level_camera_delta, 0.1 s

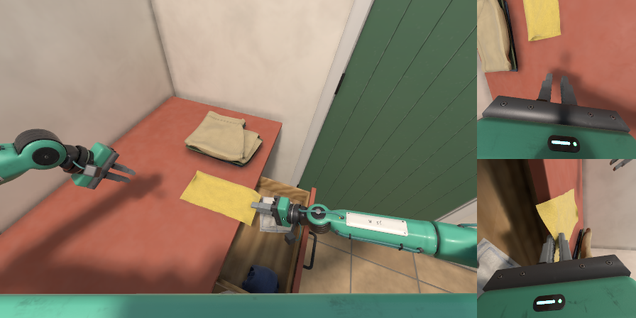R 60 617 324, -88 32 36, -30 -95 12, 9. L -338 470 352, 39 87 31, -55 49 -68, 17. Base. Head 0 48. Camera 1444, 0 75 67, 100 0 0

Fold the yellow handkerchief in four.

R501499499499500499491 L500500500 B500500500 E500500
